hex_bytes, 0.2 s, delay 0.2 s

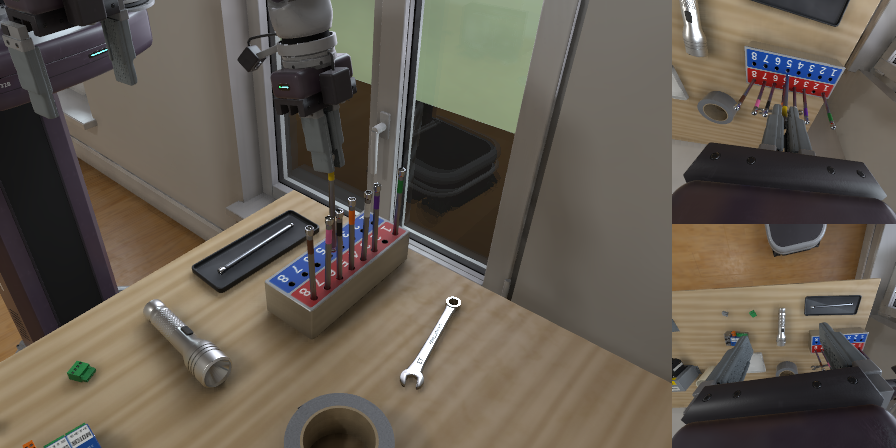R -275 256 592, 0 100 0, 56 0 83, 94. L -9 368 627, 17 97 -17, 65 2 76, 9. Camera 581, 0 60 80, 100 0 0

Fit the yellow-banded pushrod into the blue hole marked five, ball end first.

800800800800800800000800800800800800800FFF
